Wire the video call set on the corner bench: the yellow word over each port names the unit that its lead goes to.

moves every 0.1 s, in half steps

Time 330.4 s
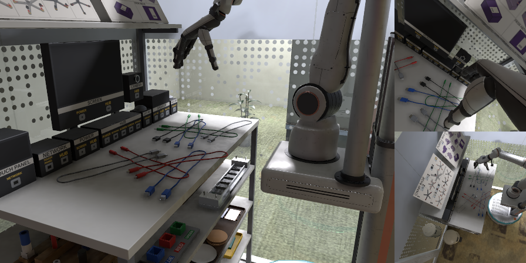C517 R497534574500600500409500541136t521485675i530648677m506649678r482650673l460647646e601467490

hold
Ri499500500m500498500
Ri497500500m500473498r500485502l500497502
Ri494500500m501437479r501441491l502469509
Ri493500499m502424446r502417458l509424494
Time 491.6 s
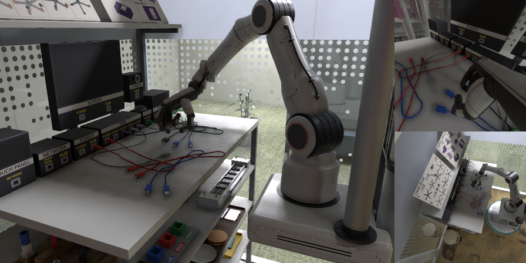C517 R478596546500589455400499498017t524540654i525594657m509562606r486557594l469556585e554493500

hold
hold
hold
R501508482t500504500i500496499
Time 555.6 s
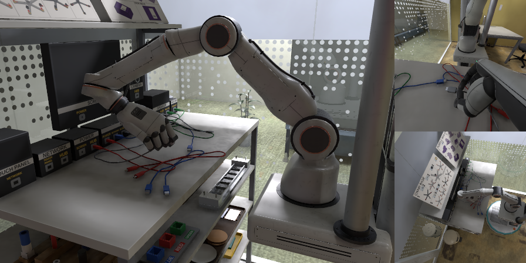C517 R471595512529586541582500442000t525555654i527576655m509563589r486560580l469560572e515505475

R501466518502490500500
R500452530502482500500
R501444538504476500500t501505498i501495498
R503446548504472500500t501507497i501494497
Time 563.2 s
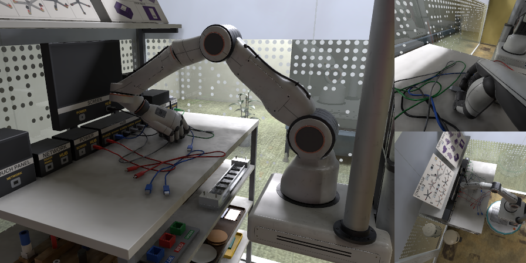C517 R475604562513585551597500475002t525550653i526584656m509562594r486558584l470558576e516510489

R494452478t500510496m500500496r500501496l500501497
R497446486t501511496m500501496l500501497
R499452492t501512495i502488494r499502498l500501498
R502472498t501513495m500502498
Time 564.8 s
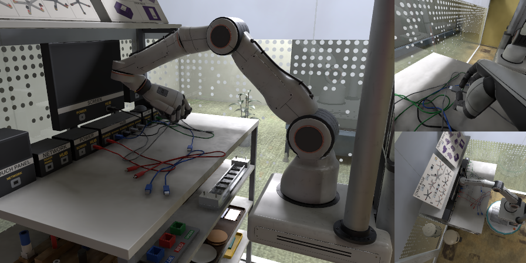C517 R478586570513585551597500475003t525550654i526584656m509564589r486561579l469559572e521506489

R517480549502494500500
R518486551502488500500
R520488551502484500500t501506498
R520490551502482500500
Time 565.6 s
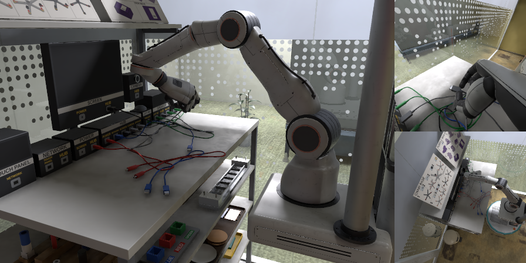C517 R485582592501584554600499499003t526550654i525584656m509564589r486561579l469559572e529502493

R517490547502484502500t501510496i502490496
R517492543502488502500t501512495i502489495
R512492529502492500500t501513495i502488494
R505494512t501511495i502490494
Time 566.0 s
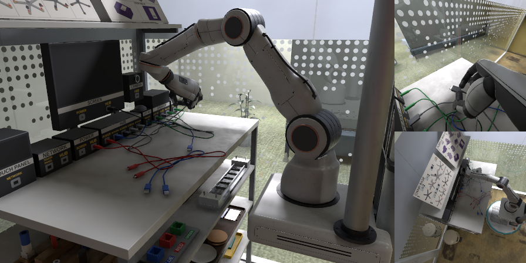C517 R487581601496584554600500507003t526550654i526583656m509564589r486561579l469559572e532500495

Rt500507497i501493497
Rt500505498i501495498
hold
hold
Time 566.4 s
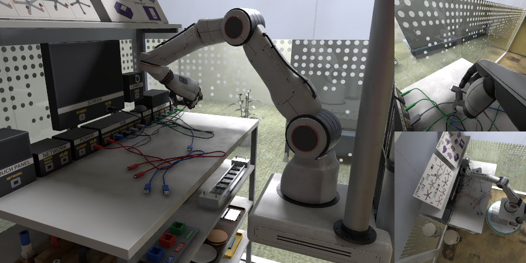C517 R487580601496584555600500507003t526550655i526584656m509564589r486561579l469559572e532500495

hold
R502498498
hold
R502498498
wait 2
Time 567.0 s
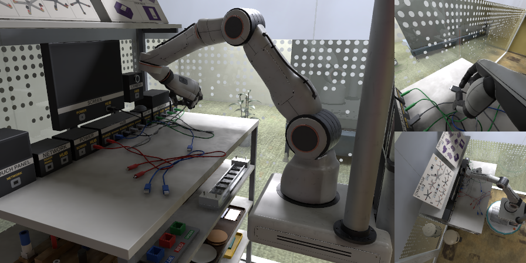C517 R487580600496584555600500507003t526550655i526584656m509564589r486561579l469559572e532500495

R487490491500490502500
R471484484500478502500
R462478479502470502500
R460480479502466502500
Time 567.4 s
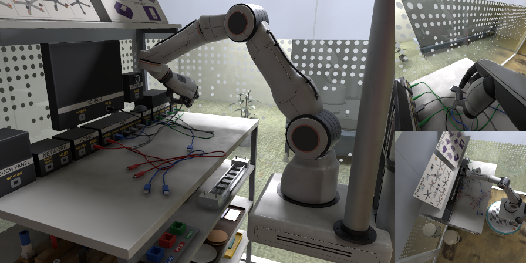C517 R481578598488583554598500521003t526550655i526584656m509564589r486561579l469559572e534497491

R465480480500462504500i501494497
R467480480500462504500t501507497
R469480482500462504500t501508496i501493496
R469482482500462504500t501509496i501492496
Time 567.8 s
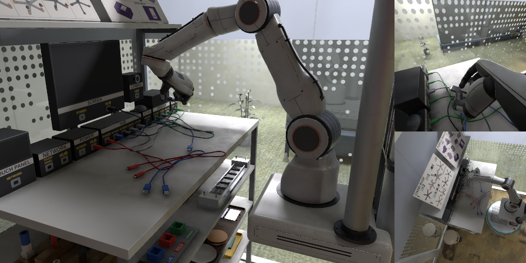C517 R472574594472582549588502547003t526550654i526583656m509564589r486561579l469559572e541491484

R469482484500462504500t501510496i502491496
R469482484498462504500i502490495
R469484486498462502500
R469484488500462504500
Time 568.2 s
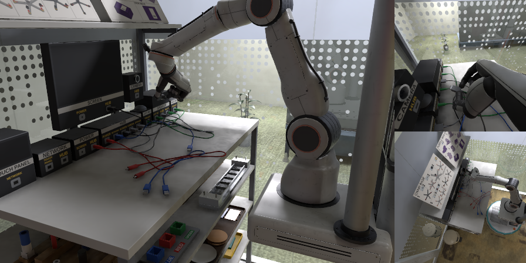C517 R464571590458582539572503570003t526550654i526583656m509564589r486561579l469559572e548487480

R463486491500460504500
R459492493498462504500
R454494497498462504500
R450496503498464504500
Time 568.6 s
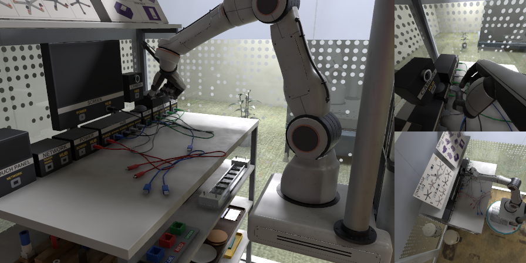C517 R456569588448581527552505585003t526550654i526583656m509564589r486561579l469559572e551485479

R453498509500476502500
R463498515500488502500
R481498509
R496498504500498502500
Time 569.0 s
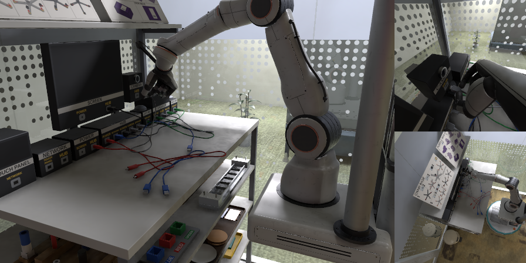C517 R446569590444581518538506592003t526550654i526583656m509564589r486561579l469559572e548487482

Rt500508496i501492496
Rt501505498i501495498
R500498500i501496498
R496496504500496496500t500505498
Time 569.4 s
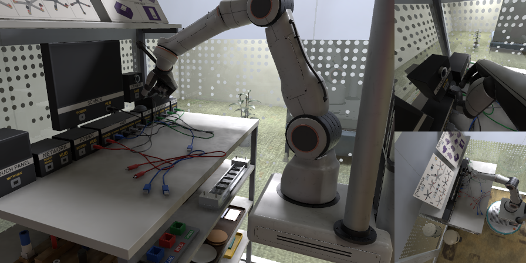C517 R446569590444581518537506593003t526550654i526584656m509564589r486561579l469559572e548487482

R493494509501490492500i501495498
R493496509
R492498505500498498500
R494496502
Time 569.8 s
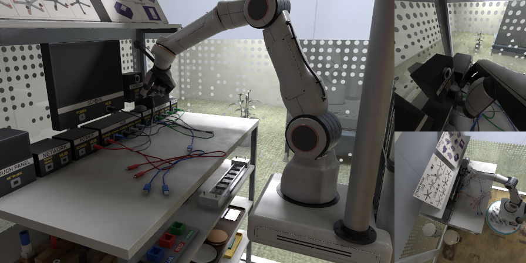C517 R444569592446583515534504594003t526550655i526584656m509564589r486561579l469559572e546488484

R496496500
R496498500
R494498502t501506498i501493497
Rt502508497i501492496
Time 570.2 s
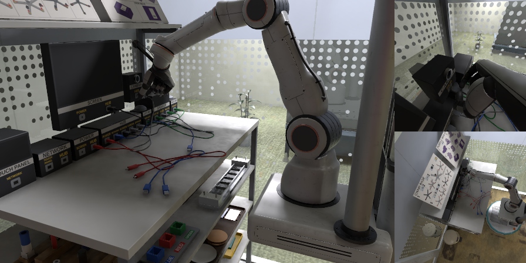C517 R443569592446583515534504594003t525550655i526583656m509564589r486561579l469559572e545489485

Rt502509496i501491496
Rt501506498i501495498
R500498498t501507497i501494497
R502498498t501509496i501492496
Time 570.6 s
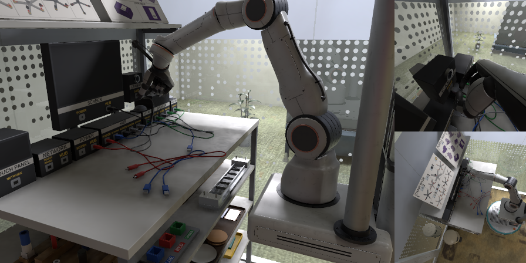C517 R442569592446583515534504594003t526550655i525583656m509564589r486561579l469559572e545489485

R512498493t502510495
R523498488t501509496
R539498483500502500500t501506498i501495498
R550498476500504500500
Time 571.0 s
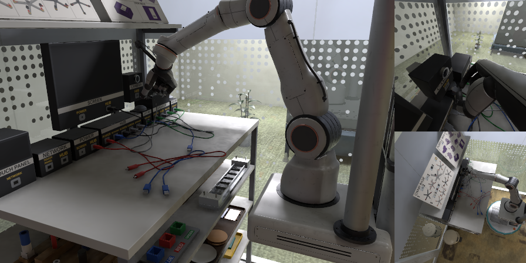C517 R447569590446583516534504594002t526550655i525583656m509564589r486561579l469559572e548487482

R556504466500512500500t501506497
R555510458500520500500
R547518449500524498500t501507497i501494497
R540524445500528498500t500508496i501493496
